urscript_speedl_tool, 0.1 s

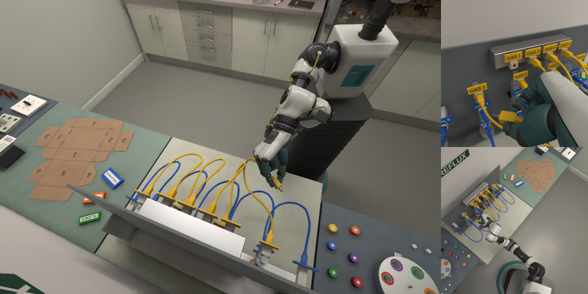R 131 506 235, 16 79 -59, -90 -12 -41, 3, tips 15 33 125, 16 57 126, 7 45 63, -10 43 56, -22 42 51. Base. Camera 1679, -3 82 57, 100 4 0

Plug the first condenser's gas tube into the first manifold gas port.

speedl(in_tool([-0.023, 0.126, 0.017, -0.58, 0.00, 0.97]), a=5)
rq_move(255)
set_thumb([0.000, 0.000, 0.000])
set_index([0.000, 0.000, 0.000])
set_middle([0.000, 0.000, 0.000])
set_ring([0.000, 0.000, 0.000])
set_little([0.000, 0.000, 0.000])
set_base([0.000, 0.000, 0.00])
